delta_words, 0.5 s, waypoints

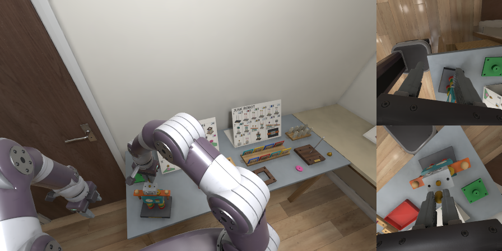R -170 661 357, 0 100 -1, -98 0 21, 15. L -380 681 246, 1 100 0, 2 0 100, 55. Base. Head -17 43. Camera 1739, 0 69 73, 100 0 0

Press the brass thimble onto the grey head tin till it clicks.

R left 4 down 14 near 14 close 15 L right 1 near 1 ccw 1 B500500500 E500500
